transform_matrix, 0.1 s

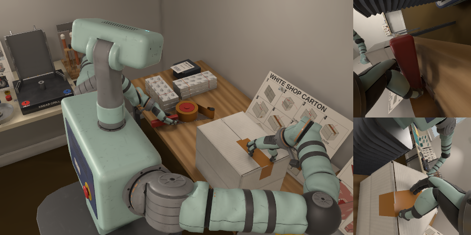R 473 -98 226, 19 17 -97, -58 81 2, 53, tips 12 6 104, 18 72 105, 3 73 105. L 429 422 28, 84 -10 -53, 13 99 0, 35, tips 13 -15 105, 17 -63 105, 4 -63 105. Base. Camera -132 -599 997, 38 67 -64, 87 -49 0
right matrix: -0.788 -0.584 0.195 0.473 -0.559 0.812 0.170 -0.098 -0.257 0.025 -0.966 0.226; gripper: 0.053; thumb: 0.012 0.006 0.104; index: 0.018 0.072 0.105; middle: 0.003 0.073 0.105
left matrix: -0.526 0.126 0.841 0.429 0.070 0.992 -0.104 0.422 -0.848 0.004 -0.530 0.028; gripper: 0.035; thumb: 0.013 -0.015 0.105; index: 0.017 -0.063 0.105; middle: 0.004 -0.063 0.105
base: 0.000 0.000 0.000

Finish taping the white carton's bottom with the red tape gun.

right matrix: -0.789 -0.583 0.193 0.473 -0.559 0.812 0.169 -0.099 -0.255 0.026 -0.967 0.223; gripper: 0.058; thumb: 0.015 0.002 0.104; index: 0.018 0.074 0.105; middle: 0.003 0.073 0.106
left matrix: -0.526 0.126 0.841 0.428 0.070 0.992 -0.104 0.422 -0.847 0.004 -0.531 0.029; gripper: 0.036
